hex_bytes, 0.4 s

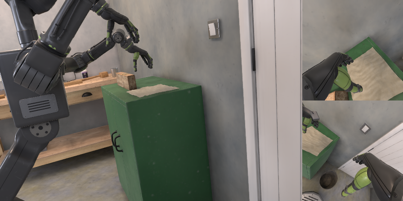R -119 -21 1019, 0 100 0, 94 0 35, 96, tips 15 -12 123, 21 106 124, 4 106 125, -13 107 122, -28 104 102. L -63 130 1380, 2 100 0, -90 2 -43, 82, tips 15 3 124, 21 -93 125, 4 -94 125, -12 -95 122, -28 -94 107. Camera 1172, -3 23 97, 99 14 0

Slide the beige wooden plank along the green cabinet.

80080080080080080000080080080080080080080080080080080080080080080081C7CEBB580080080040B80079A80B80084F81180180580080080080080B814807
